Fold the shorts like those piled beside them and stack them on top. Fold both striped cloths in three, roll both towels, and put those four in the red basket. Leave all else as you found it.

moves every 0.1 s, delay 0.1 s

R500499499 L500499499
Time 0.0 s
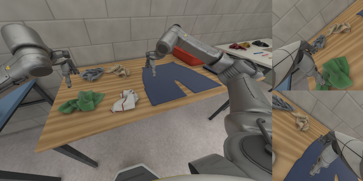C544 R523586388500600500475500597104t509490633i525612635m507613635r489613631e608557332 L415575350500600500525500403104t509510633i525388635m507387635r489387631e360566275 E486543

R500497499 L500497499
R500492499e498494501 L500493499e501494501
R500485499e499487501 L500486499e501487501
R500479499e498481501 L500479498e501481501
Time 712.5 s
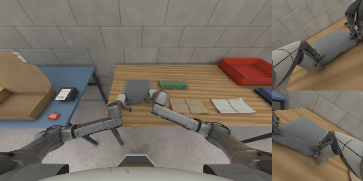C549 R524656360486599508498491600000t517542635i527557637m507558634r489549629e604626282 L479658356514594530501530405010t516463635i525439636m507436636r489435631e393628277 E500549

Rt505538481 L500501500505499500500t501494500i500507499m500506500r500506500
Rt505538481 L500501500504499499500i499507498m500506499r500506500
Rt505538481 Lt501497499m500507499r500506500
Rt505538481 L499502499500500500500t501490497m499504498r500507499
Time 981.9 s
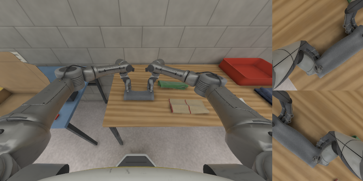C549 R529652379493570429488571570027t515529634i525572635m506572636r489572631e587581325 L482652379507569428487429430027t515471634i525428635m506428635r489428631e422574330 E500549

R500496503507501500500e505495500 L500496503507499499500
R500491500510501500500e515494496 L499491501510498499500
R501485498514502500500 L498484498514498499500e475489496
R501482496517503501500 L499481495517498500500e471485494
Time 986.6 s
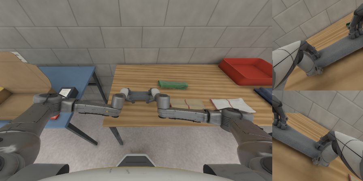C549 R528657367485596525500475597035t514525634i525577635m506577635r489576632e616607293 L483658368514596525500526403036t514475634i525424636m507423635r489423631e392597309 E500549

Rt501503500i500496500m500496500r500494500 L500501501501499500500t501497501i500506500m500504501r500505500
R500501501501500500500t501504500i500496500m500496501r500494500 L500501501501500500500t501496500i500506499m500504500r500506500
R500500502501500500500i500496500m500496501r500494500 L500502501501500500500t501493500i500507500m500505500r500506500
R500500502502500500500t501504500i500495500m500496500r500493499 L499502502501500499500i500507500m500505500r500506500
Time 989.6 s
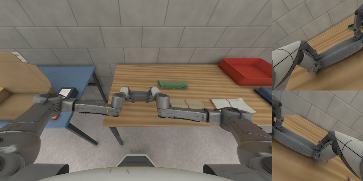C549 R528655370486595529502471596004t517539634i527557636m507560635r489551631e616607294 L483655370514595529501529404006t517461634i525440636m507439635r489444631e392597309 E500549

R500490499498499500500t505536483 L499491498498500500500t505463483
R500488499498499500500t505537483 L500488499498501500500t505463482
R500486500498500500500t505537483 L499486500498501500500t505463482e498487506
R500485500498500499500t505537483i493478490m500488494 L499485501498500500500t505463482
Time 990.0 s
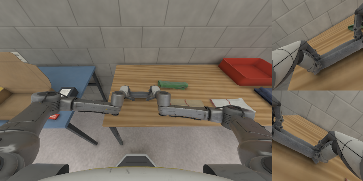C549 R528652369485595526501473596003t517538634i527556636m506559636r488550630e617604295 L483652370515595526500527404005t517461635i525440636m507439635r489444631e391595310 E500549

R501485501498500499500t505537483 L499485500498500500500t505463482
R501485501497499500500t505537483 L499485500497500501500t505463482
R501486500t505537482i494476489m499487494 L499485500497501501500t505463482
R501486500498500500500t505538482 L500485500498501500500t505463482
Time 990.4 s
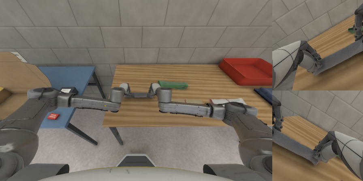C549 R529646370486596523500477597003t517539635i525557637m506559636r488549630e617600297 L483646370515596523500523403005t517461635i525440636m507439635r489444630e390590312 E500549

R500488500498500500500t505538482 L499488500498500500500t505463482
R500493500t505538482e500491506 L499494499499500500500t505463482
Rt505538482 Lt505463482
Rt505538482 Lt505463482
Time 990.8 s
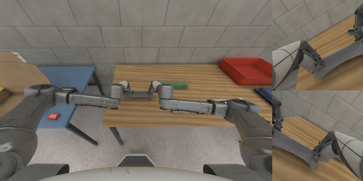C549 R529642370485597521500479598003t516538635i527556636m505559636r488549630e618597299 L483642370515597520500520402005t517461635i525440636m507439635r489444630e390587313 E500549

Rt505538482 Lt505463482
Rt505538482 Lt505463482
Rt505538482 Lt505463482
Rt505538482 Lt505463482
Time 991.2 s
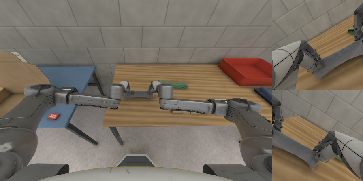C549 R529642370485597521500479598003t516538635i527556636m505559636r488549630e618596300 L483642370515597520500521402005t517461635i525440636m507439635r489444630e390587313 E500549

R500494500499500499500t505538482 L499494500t505463482
R498485502t505538482 L498484502498500500500t505463482e497485505
R497476504498499500500t505538482 L496476504497501500500t505463482e497477507
R497473504497499500500t505538482 L496473505497501501500t505463482e496476507
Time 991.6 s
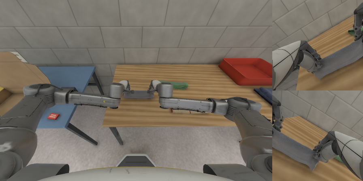C549 R528639371486597520500480598003t516538635i527556636m505559636r488549630e618595301 L483640371515597519500520402005t517461635i525440636m507439635r489444630e389585313 E500549

R497473505497500500500t505538482 L496473505498500501500t505463482e497478506
R497473504497500500500t505538482 L496474504497500500500t505463482
R496473504497499500500t505539482 L496473504497501500500t505463482
R497473504497499499500t505539482 L496473504497501500500t505463483m499510496
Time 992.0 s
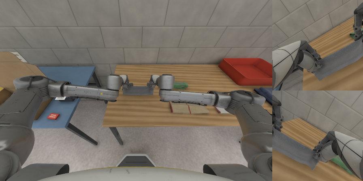C549 R527629373485598516500484599003t516538635i527556636m505559636r489549630e617588305 L481629373514598515499516401005t517461635i525440636m507439635r489445630e388575316 E500549

R497474505497499499500t505539482 L496473505497500500500t505463483
R497473505497500500500t505539482 L496473505497500500500t505463482
R497478504498500500500t505539482 L497478503t505463482m499511495e499481503
R499488501t505539481 L498488501t505463482
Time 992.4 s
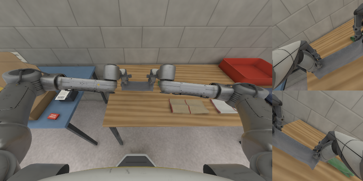C549 R526618375486598511499488599003t516538635i527556636m505559636r489549630e616580310 L480619375515598511498511401005t517461635i525440636m507439635r489445630e386567317 E500549

R500496499t505539481 L499496499t505462482
Rt505539481 Lt505462482
Rt505539481 Lt505462482
R500499499t505539481 Lt505462482
